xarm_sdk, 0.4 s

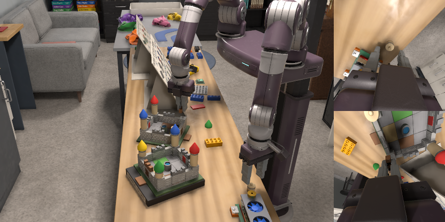R 403 26 121, -11 -8 -99, 64 -77 -1, 12. L 353 441 65, 0 0 -100, -100 -9 0, 49. Base. Camera 940 1109 770, -35 -80 -48, -92 40 0
right.set_servo_cartesian([402.9, 25.8, 121.5, -179.4, 8.0, 39.9])
right.set_gripper_position(105)
left.set_servo_cartesian([352.7, 440.6, 64.9, 179.9, 0.1, -84.7])
left.set_gripper_position(439)
base.move(0.0, 0.0, 0.0)

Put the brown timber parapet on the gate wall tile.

right.set_servo_cartesian([430.3, 59.7, 96.3, -179.8, 8.2, 48.3])
right.set_gripper_position(0)
left.set_servo_cartesian([352.6, 440.7, 64.8, 180.0, 0.1, -84.6])
